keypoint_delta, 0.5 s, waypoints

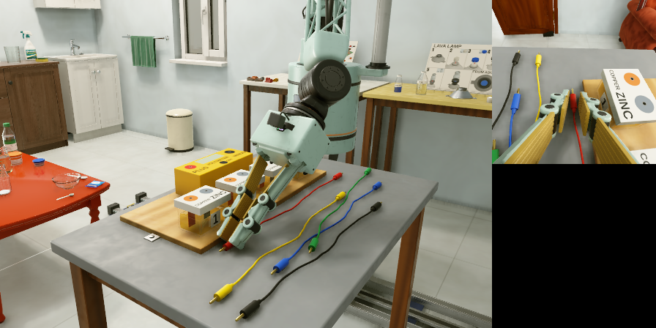R -19 360 674, -52 71 -48, -68 0 73, 21. Camera 388, 0 32 95, 100 0 0

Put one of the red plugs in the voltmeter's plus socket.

R500500500487501515514501486
